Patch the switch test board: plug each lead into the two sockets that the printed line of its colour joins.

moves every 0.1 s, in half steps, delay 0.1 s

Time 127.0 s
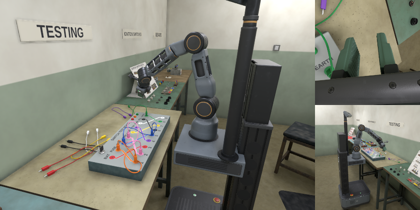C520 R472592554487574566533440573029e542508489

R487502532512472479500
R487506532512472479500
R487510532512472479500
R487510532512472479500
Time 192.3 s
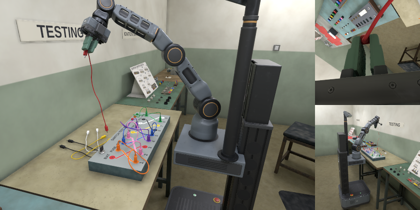C520 R429516439472583451566554553011e515520474

hold
hold
hold
R500500500
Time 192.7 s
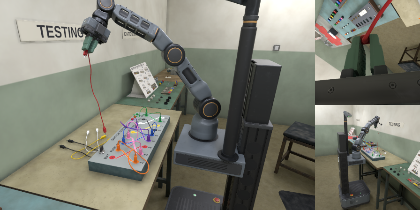C520 R429517439472583451566554553011e515520474

hold
hold
hold
hold
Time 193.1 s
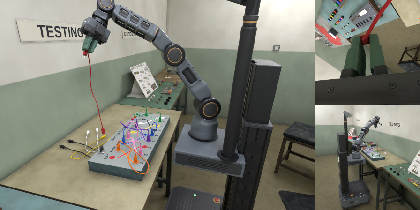C520 R429517439472583451566554553011e515520474

hold
hold
hold
hold
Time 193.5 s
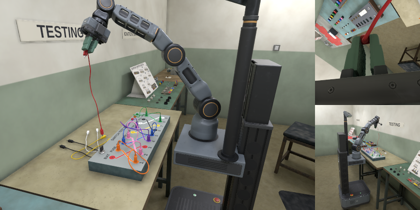C520 R429517439472583451566554553011e515520474

hold
hold
hold
hold
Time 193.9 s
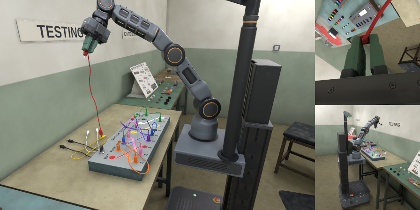C520 R429517439472583451566554553011e515520474

hold
hold
hold
hold
